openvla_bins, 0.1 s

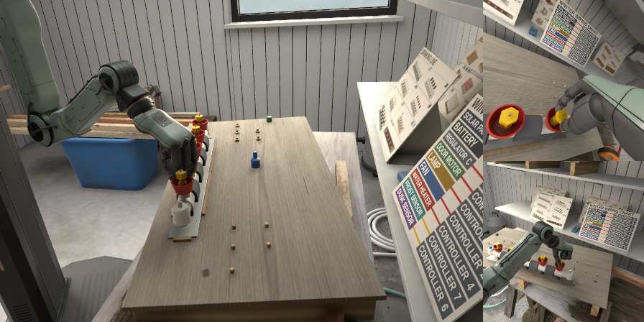R -148 27 900, 8 90 44, 86 17 -49, 2, tips 7 41 149, 34 70 150, 8 54 83, -14 50 75. Base. Camera 1264, -7 -90 -44

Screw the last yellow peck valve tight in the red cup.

128 128 128 128 128 128 0 130 127 128 127 128 128 128 128 128 128 128 128 128 128 128
